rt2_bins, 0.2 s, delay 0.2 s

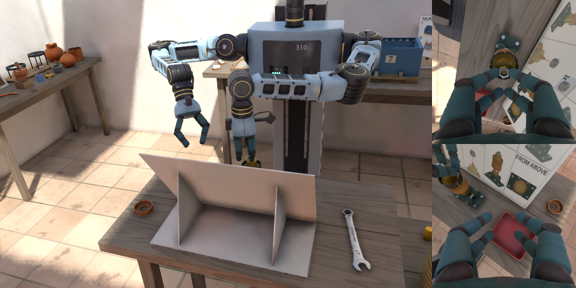R 450 -247 958, 47 33 -82, 58 -82 0, 36, tips 19 -26 131, 19 26 131, -19 26 131, -19 -26 131. L 485 -72 947, 0 0 -100, 93 38 0, 13, tips 18 15 130, 19 -15 131, -19 -8 128, -19 8 128. Base. Camera 1336 197 1503, -80 -34 -50, -34 94 -9

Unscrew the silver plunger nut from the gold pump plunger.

0 128 128 128 128 128 128 173 128 128 128 128 128 128 128 128 128 128 128 128 130 132 128 128 128 191 255 128 128 128 128 128 128 128 129 128 128 127 128 128 128 128
